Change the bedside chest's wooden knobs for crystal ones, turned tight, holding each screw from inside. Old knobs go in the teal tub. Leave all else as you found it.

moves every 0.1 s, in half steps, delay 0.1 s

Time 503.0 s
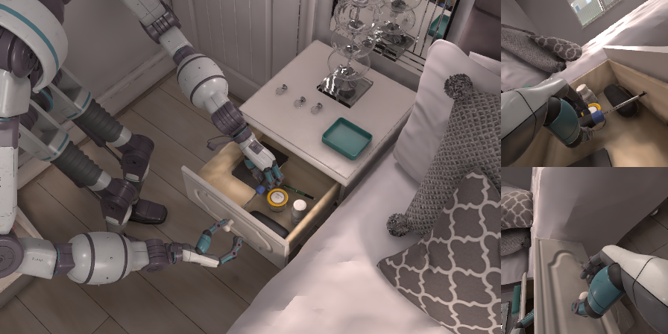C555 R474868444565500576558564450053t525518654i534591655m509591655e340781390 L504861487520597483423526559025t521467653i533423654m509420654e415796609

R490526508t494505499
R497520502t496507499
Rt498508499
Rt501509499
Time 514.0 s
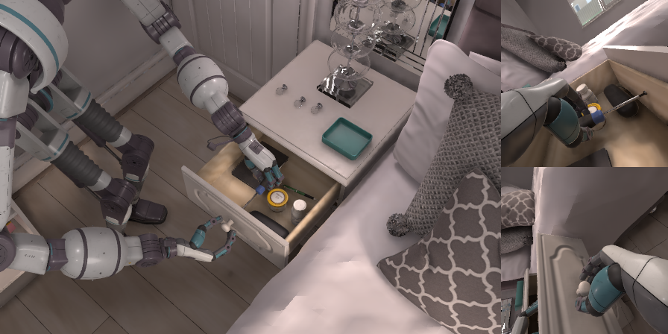C555 R470866447565499576559564451039t522528653i534587654m509588655e335781392 L504861487520597483423526559025t521467653i533422654m510420654e415796609

Rt500505500m500495500
Rt500505500i500495500m500495500
Rt500504500i500495500m500499500
R500500500494500494500t500504500i500495500
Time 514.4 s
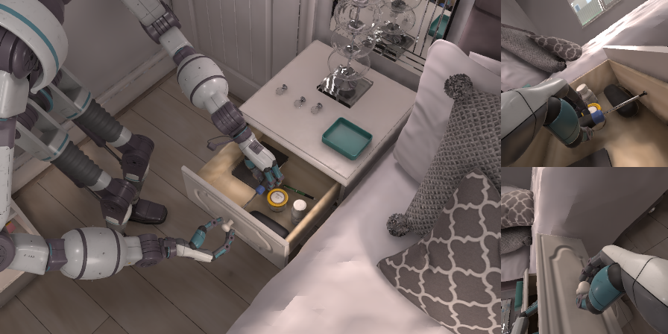C555 R470866446565500576558565451027t522534653i534581655m509583655e335781391 L504861487520597483423526559025t521467653i533422654m510420654e415796609

R500500500472500465500t500506498i500498499m500495498
R500500500447500438500t502519494i499492497m499488496
R498502501435502424500t503532488i498487495m499483493
R499502498435502420500t503537485i498484494m499482492
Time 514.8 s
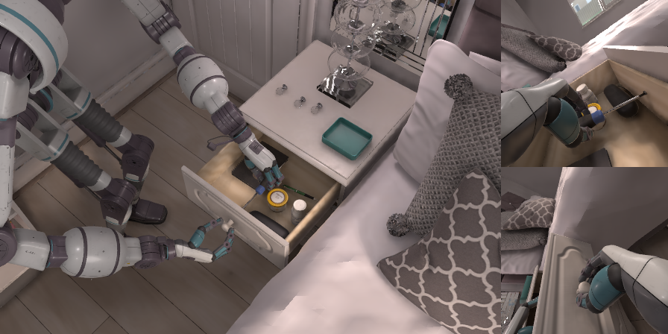C555 R470866447564501577575520437023t523537653i534578654m509581654e333789405 L504861487520597483423526558025t521467653i533422654m510420654e415796609

R501502497434502418500t503536486i498485495
R501500497434502418500m499482492
R501500497435500420500m499482493 L497500495
R503500496435500420500
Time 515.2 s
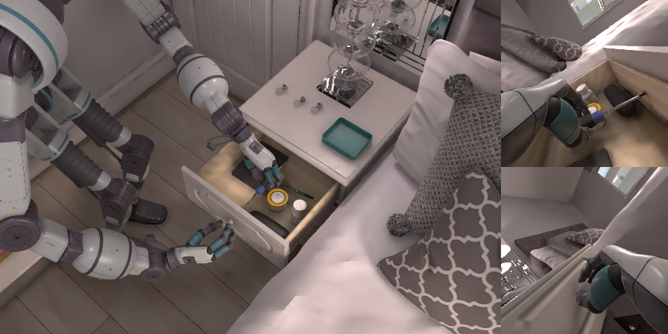C555 R470866447565501576568455442021t523537653i534577653m508581654e349799418 L504861487520597483423526558025t521467653i533422654m510420654e415796609

R503500496435500420500 Li498517494
R503498496438500425500 L496500497
R502496495461498451500
R500496491
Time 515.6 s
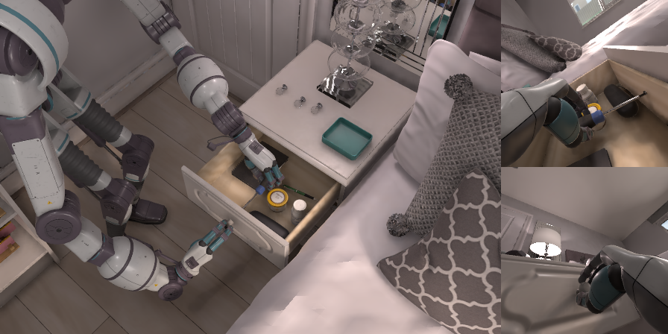C555 R470866447566501575529408475021t523537653i534577653m508580654e372801423 L504862487520597483423526559025t521467653i533422654m510420654e415796609

L495498496
R497494490t501536485
hold
R497496490499500498500
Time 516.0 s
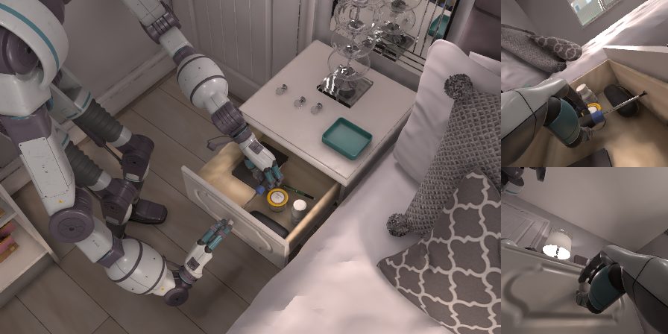C555 R470866447565500576527406478021t523537653i534577653m508579654e374801423 L504861487520597483423526559025t521466653i533422654m510420654e415796609

hold
hold
R500496491t500528490i498490496m500487494
R502496495t500510497i499496499m500495498
R503496496t500499500i500501500m500501500
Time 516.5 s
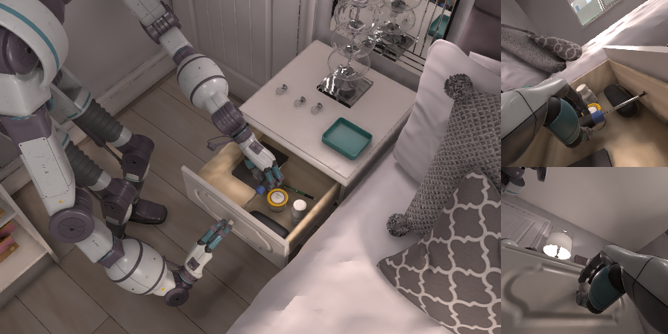C555 R470866447565500576526406478022t523536653i534577653m508580654e374801423 L504861487520597483423526559025t521466653i533422654m510420654e415796609

R503496496505500504500
R503496496527500533500i500501500m500501500
R501498497553500562500t500501500i500501500m500501500
R497498499565500576500t500500499i500503500m500503500 L496498497
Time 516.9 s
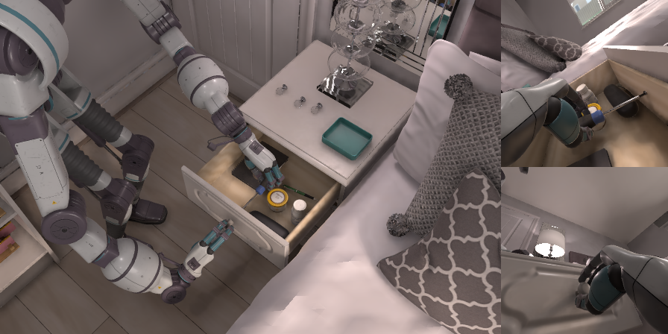C555 R470866447564500577552426457028t523532654i534579654m508581655e363801422 L504861487520597483423526559025t521466653i533422654m510420654e415796609

R496498497567502579500t499496499i500508500m500507500
R497498499568502581500t499494500i500508501m501506500
R497500499568502581500t498495500
R497500499567502579500t499499500
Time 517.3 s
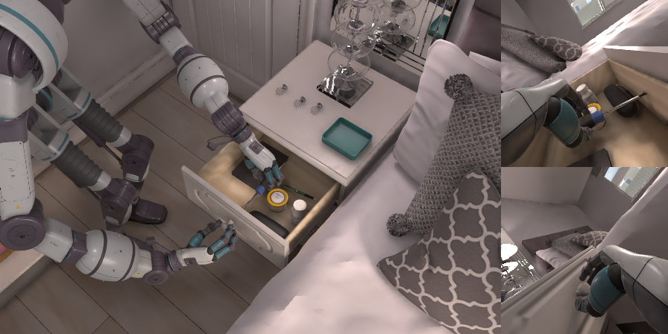C555 R471866447564499577576485437040t522527653i534587654m509587655e339795413 L504861487520597483423526559025t521466653i533422654m510420654e415796609

R497500499565502580500
R498500501566500582500
R498498501561500576500
R498500501536500549500
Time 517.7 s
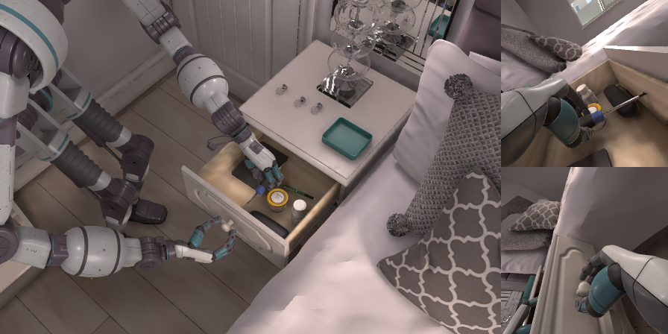C555 R470866446565499576563556447040t522528653i534587655m509588655e333783396 L504861487520597483423526559025t521466653i533422654m510420654e415796609

hold
R498500501 L496500497
R500498500500500500500
R500500500500500500500
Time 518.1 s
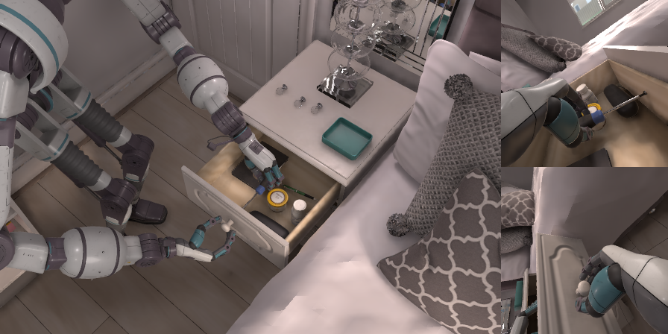C555 R470866447565500576558564450040t522528653i534587655m509588655e334782393 L504861487520597483423526559025t521466653i533422654m510420654e415796609

hold
hold
R500498500501500502500t500503500i499496500m500496500
Rt500505500i499495500m500495500
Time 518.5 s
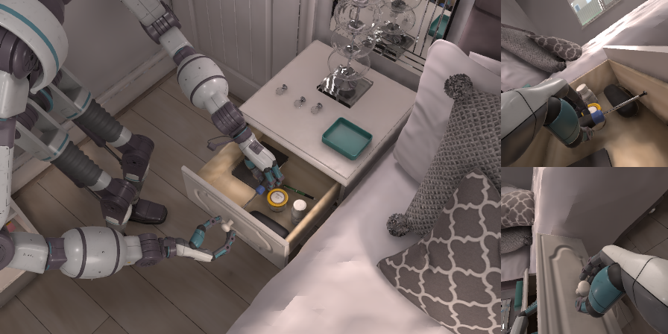C555 R470866447565500576558565450038t522528653i534586655m509587655e334782393 L504861487520597483423526559025t521466653i533422654m510420654e415796609

Ri500495500m500495500
Rt500504500i500495500m500495500
R502500499499500498500i500499500m500499500
R500500500493500492500t500503501
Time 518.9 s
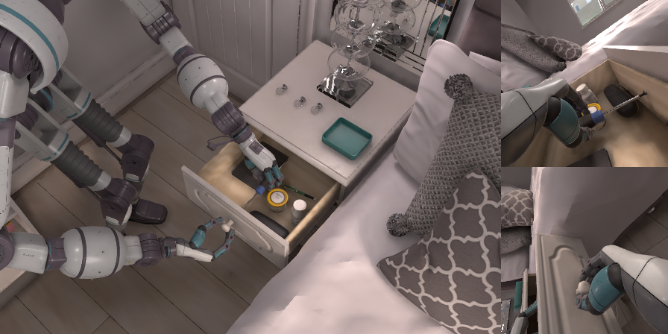C555 R470866447565500576558565450028t522533653i534581655m509582655e334782393 L504861487520597483423526559025t521466653i533422654m510420654e415796609

R500498500472500465500t499503500
R499500498447500438500t499504500i500501500
R497502499437500423500t500507498i500496499m500496498
R500502500435502420500t502521494i499489497m500489496
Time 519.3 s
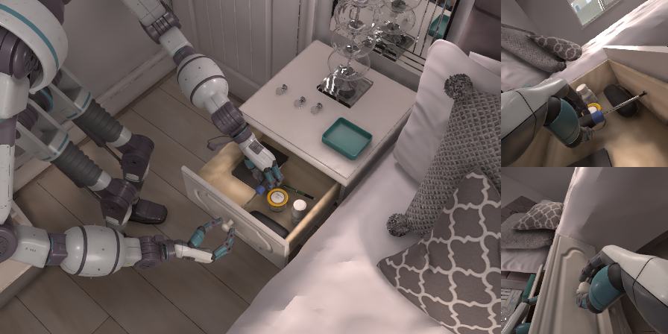C555 R470866447564501577575520437026t522535653i534581655m509583655e333790406 L504861487520597483423526559025t521466653i533422654m510420654e415796609

R502502499435502420500t503533488i498483495m499483493
R499502498435502420500t504537485i498484495m499482493
R501500497435500420500t503537485
R503500496434500418500
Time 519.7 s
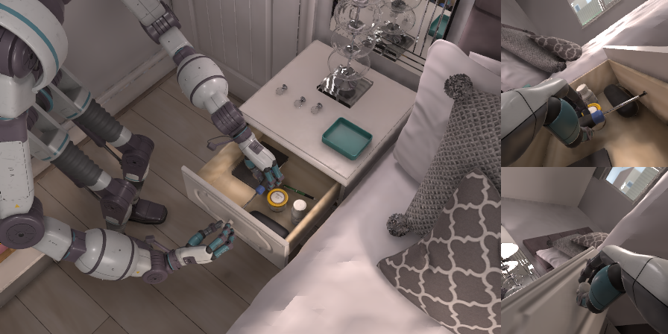C555 R470866447565501576560439449021t522538653i534577654m508581654e348799420 L504861487520597483423526559025t521466653i533422654m510420654e415796609

R503500496434500418500m500482493
R503498498439500424500i497485495m500482492 L495500496
R503496496462498452500
R503496496
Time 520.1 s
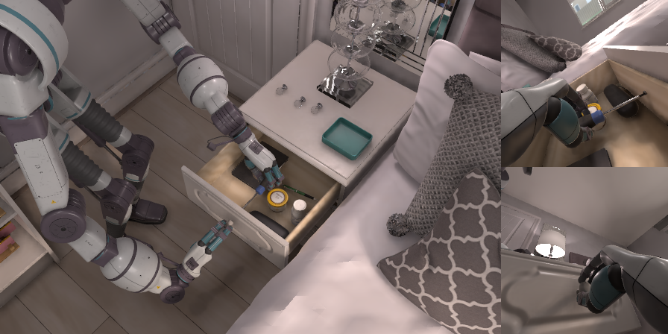C555 R470866446566500575527407476021t522538652i534577654m508581655e372801424 L504861487520597483423526559025t521466653i533422654m510420654e415796609

R495500496496498497500
R495500496t502529490i497487496m500484494
Rt501524492i498490497m500486495
L498500497
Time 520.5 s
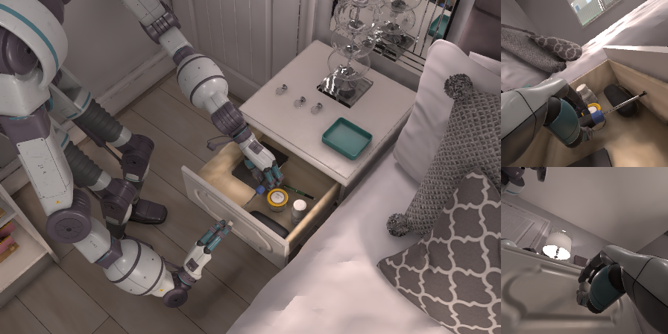C555 R469866446565500576526406478021t522538653i534578654m508581655e373801423 L504861487520597483423526558025t521466653i533422654m510420654e415796609

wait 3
Li499516494m498517493
hold
hold
R498500501
hold
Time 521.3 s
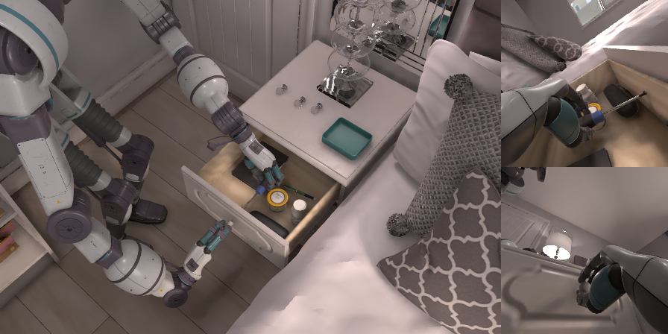C555 R469866446565500576526406478021t522538653i534578654m508581655e373801423 L504861487520597483423526559025t521466653i534423654m508420654e415796609

hold
hold
R491494484509500509500
R484488468517500518500
R481480462519500526500t500526491i497488496m500485494
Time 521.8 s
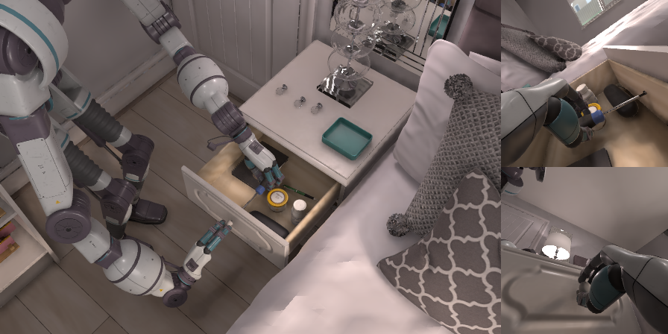C555 R468865444565500576530408474021t522538653i534578654m508581655e368801421 L504862487520597483423526559025t521466653i534423654m508420654e415796609

R486470467521502530500t501530489i497487495m500483493
R495458475518506533500t502533487i497485495m500482492
R505444484515510535500t502535486i497484494m500481491e386464451
R509436488512512534500
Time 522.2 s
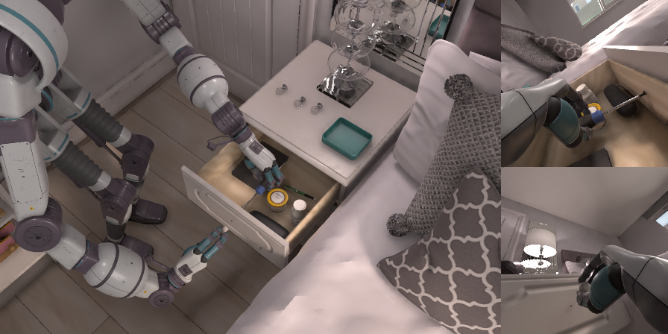C555 R467858438566505575549422462021t522538653i534577654m509581655e346795411 L504862487520597483423526559025t521466653i534423654m508420654e415796609

R510436490512512534500
R511436491512510534500
R511434491512510534500
R511434491512510534500
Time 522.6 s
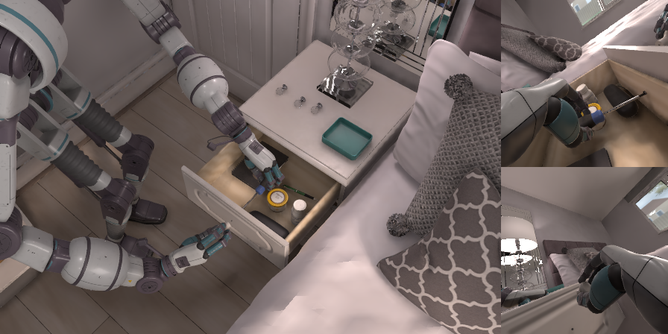C555 R469845435568516571564440452021t521538653i534577654m509581654e328786403 L504861487520597483423526559025t521466653i534423654m508420654e415795609

R511436491512510534500
R514436492510510535500
R518436495510510535500
R528434505509510536500
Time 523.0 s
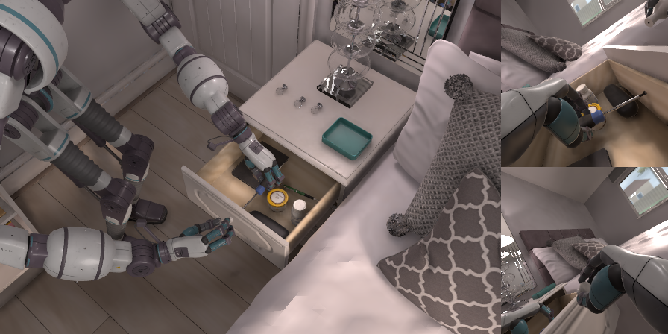C555 R472832434567528568573463443021t521538653i534577654m509581654e317778398 L504861487520597483423526559025t521466653i534423654m508420654e415795609

R540436519503510535500
R557442537496508534500
R572450552488508532500
R581458563483506528500
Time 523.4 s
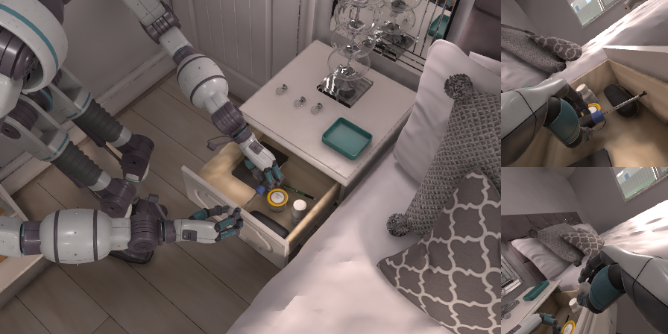C555 R482821439562544565576483438021t521538653i534577654m509582654e319786409 L504861487520597483423526559025t521466653i534423654m508420654e415795609

R583468568484504525500e585576592
R584470570483502523500e603566578
R585472567483502523500t504535486e615556576
R586470569481504524500e626546574 L497498495
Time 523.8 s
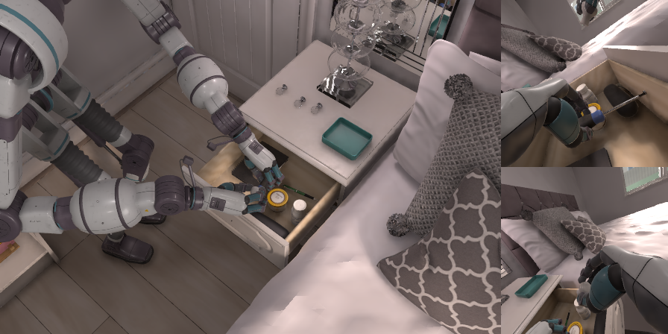C555 R500814453554561557577490437021t521538653i534577654m509582654e340800427 L504862487520597483423526559025t521466653i534423654m508420654e415796609

R585472572480504522500e633536570
R585472572482502521500e641522540 L496500497498500501500
R585472572483502523500e651504508
R584472570483502523500e660486480
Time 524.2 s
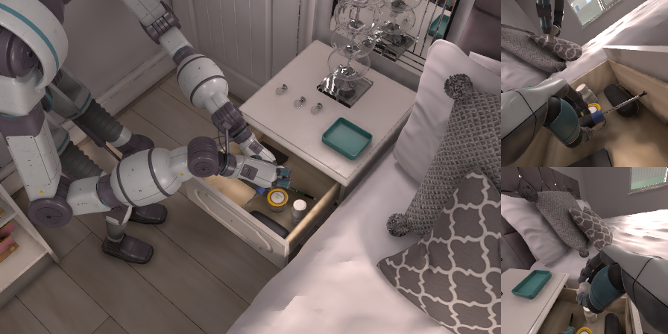C555 R521809469543578546577496436021t521538653i534577654m509581654e370805436 L504861487520597483423526558025t521466653i534423654m508420654e415796609

R584478572482500521500e663472472
R581490576484500520500e656464480 L495500496
R580494579486500517500e652452485
R575504582487500514500e646442483
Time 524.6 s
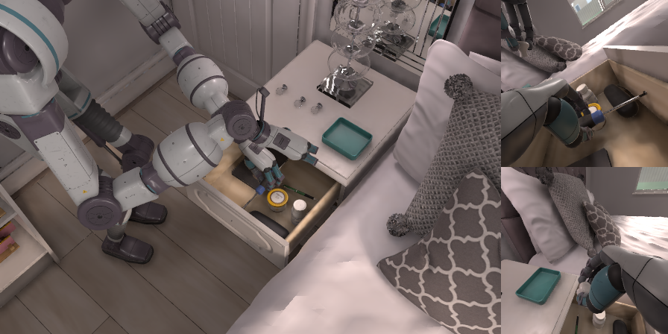C555 R536806483532587537577499436021t521538653i534577654m509582654e403798432 L504861487520597483423526558025t521466653i534423654m508420654e415796609

R574512580488500511500e631444505
R570520580490500510500e604458547
R567522584490500510500e586468576
R563524581490500508500e573470583 L496500497
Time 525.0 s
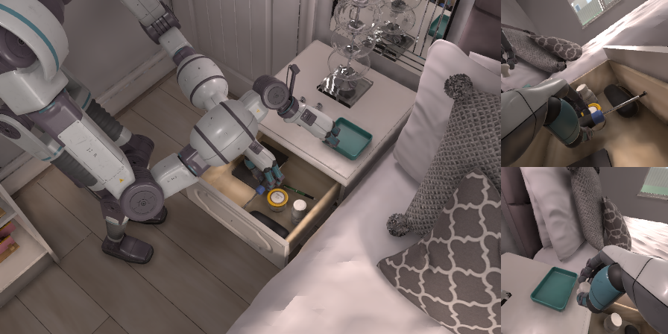C555 R553810502523593528576500435021t521538653i534577654m509582654e427788440 L504861487520597483423526558025t521466653i534423654m508420654e415796609

R560528574492500507500e563472577
R543534554
R526536534498500501500
R510524515
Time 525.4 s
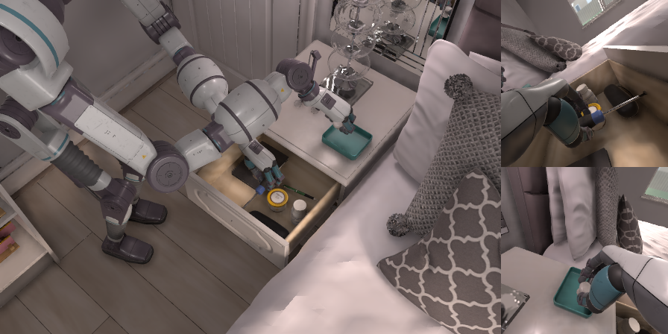C555 R562817513520595524576500435021t521538653i534577654m509581654e437783452 L504862487520597483423526558025t521466653i534423654m508420654e415796609

L495498496
Rt504532488i497486495m499482492
Rt503526491i497489496m499485494
R502500499t503524492i497490497
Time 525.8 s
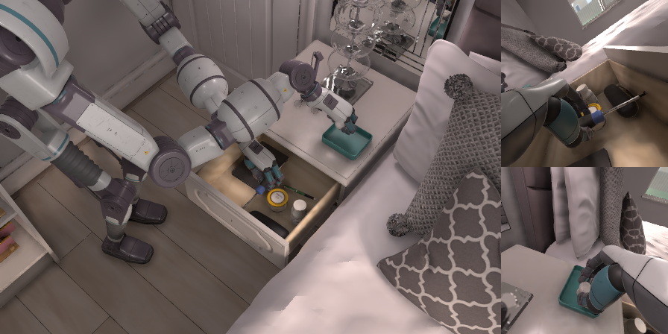C555 R563818514520595524576500435021t522538653i534577654m509581654e437783453 L504861487520597483423526558025t521466653i534423654m508420654e415796609

R515496498
R529492498e528476493
R532492496e535468485
R527492494t502526491i498488496e531472485
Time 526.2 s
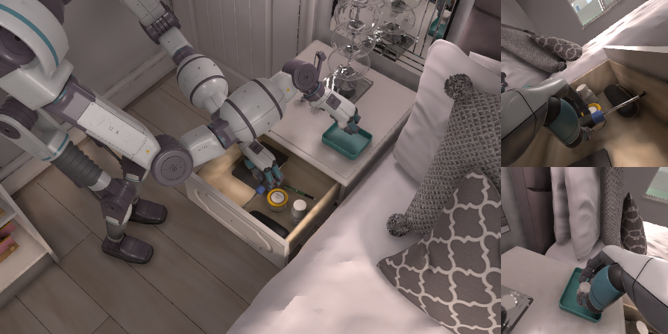C555 R567817514520595524576500435022t522538653i533578654m508581654e442779452 L504861487520597483423526558025t521466653i534423654m508420654e415796609

R512496498t502525492
Rt502524492i498489496 Lt506461484i497517494
hold
hold
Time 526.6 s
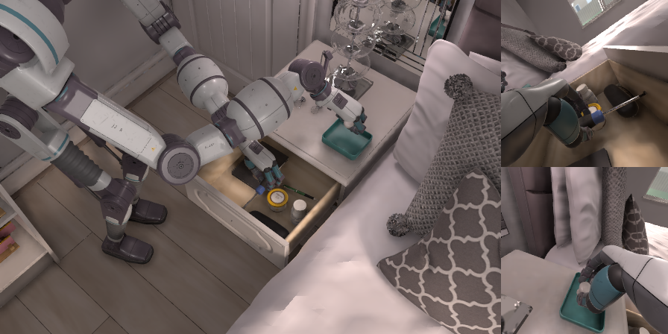C555 R570817514520595524576500435021t522538653i534577654m508581654e444778451 L504862487520597483423526558025t521466653i533422654m508420654e415796609

R501514497
R503526496
R501530497
R500526500500500500500
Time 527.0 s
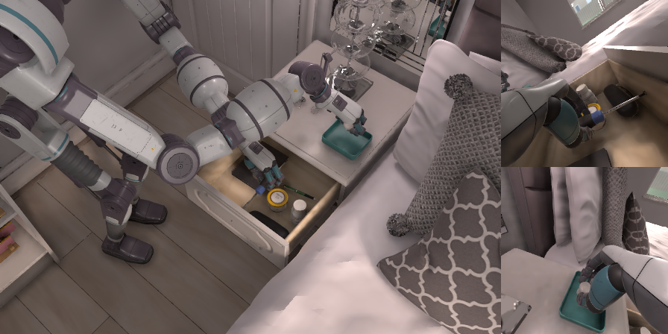C555 R570820513520595524576500435021t522538653i534577654m508581654e443778452 L504862487520597483423526558025t521466653i533422654m508420654e415796609

R500518500
hold
hold
hold
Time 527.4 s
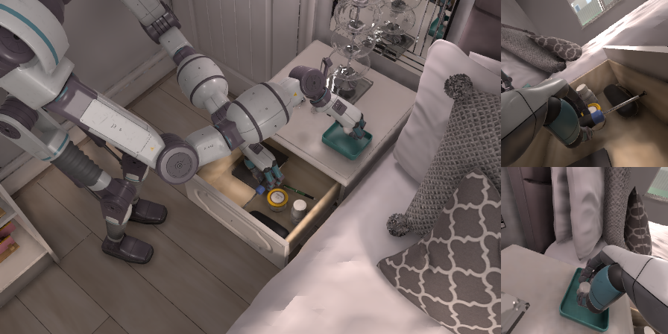C555 R570823513520595524576500435021t522538653i534577654m508581654e442779453 L504861487520597483423526559025t521466653i533422654m508420654e415796609

hold
R498502501
R498506501
R500510500
R499508498t501524492
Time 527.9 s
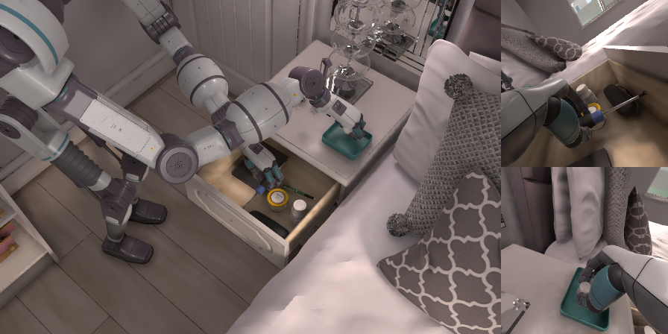C555 R570824513520595524576500435021t522538653i534577654m508581654e442779453 L504861487520597483423526559025t521466653i533422654m508420654e415796609

R497508499
R498508501
R500510500
R500508500
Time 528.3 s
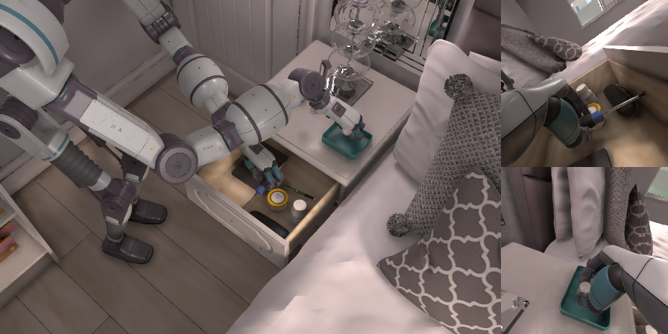C555 R570826513520595524576500435021t522538653i534577654m508581654e442779453 L504861487520597483423526559025t521466653i533422654m508420654e415796609

hold
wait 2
R500500500t500512497i499495499m500493498
R500500500501502502500t500501500i500499500m500499500
Rt500499500i500501500m500501500
